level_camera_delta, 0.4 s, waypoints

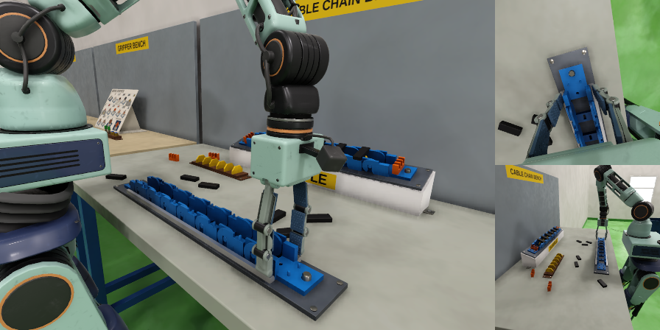R 59 242 385, 0 100 0, -70 0 -71, 69. Base. Camera 282, 1 26 97, 100 -2 0

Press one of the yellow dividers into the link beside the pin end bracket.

R500491500500500500500 B500500500
